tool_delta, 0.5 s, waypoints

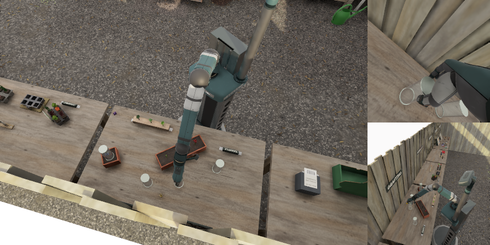R -3 1225 266, 0 100 -1, -29 -1 -96, 30, tips 15 15 124, 15 77 125, 7 44 65. Base. Camera 1376, 2 89 46, 100 -2 0

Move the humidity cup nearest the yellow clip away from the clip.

R557471518500500490485t499507499i501493499m500500500 B500500500
